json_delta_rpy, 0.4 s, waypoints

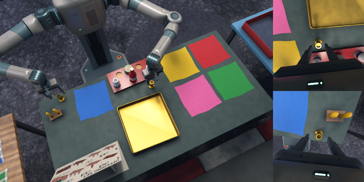R 445 -391 95, 0 0 -100, -1 -100 0, 84. L 632 252 96, 0 0 -100, 0 -100 0, 56. Base. Camera 1146 -39 1274, -38 13 -92, 41 91 -4

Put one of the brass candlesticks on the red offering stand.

{"right": {"position": {"x": 0.2, "y": -1.1, "z": -31.3}, "grip": 0.56}, "left": {"position": {"x": -0.8, "y": 0.3, "z": -31.8}}}
